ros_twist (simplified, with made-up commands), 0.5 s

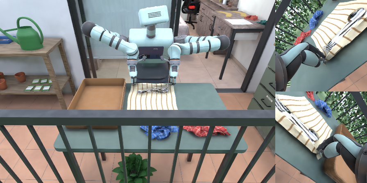R 497 -111 860, -8 0 -100, 100 -1 -8, 0, tips 11 40 102, 18 44 104, 2 47 104. L 496 123 859, -9 -1 -100, -100 0 9, 0, tips 13 -38 103, 18 -48 106, 3 -41 103. Base. Camera 1416 -46 1468, -81 -4 -59, -3 100 -2

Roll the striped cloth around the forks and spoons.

right_twist: {linear: {x: 0.026, y: -0.002, z: 0.022}, angular: {x: -0.02, y: 0.18, z: 0.02}}
right_gripper: {position: 0.000}
right_thumb: {thumb_x: 0.000, thumb_y: 0.000, thumb_z: 0.000}
right_index: {index_x: 0.000, index_y: 0.000, index_z: 0.000}
right_middle: {middle_x: 0.000, middle_y: 0.000, middle_z: 0.000}
left_twist: {linear: {x: 0.028, y: 0.004, z: 0.024}, angular: {x: 0.01, y: 0.18, z: 0.00}}
left_gripper: {position: 0.000}
left_thumb: {thumb_x: 0.000, thumb_y: 0.000, thumb_z: 0.000}
left_index: {index_x: 0.000, index_y: 0.000, index_z: 0.000}
left_middle: {middle_x: 0.000, middle_y: 0.000, middle_z: 0.000}
cmd_vel: {linear: {x: 0.000, y: 0.000}, angular: {z: 0.000}}
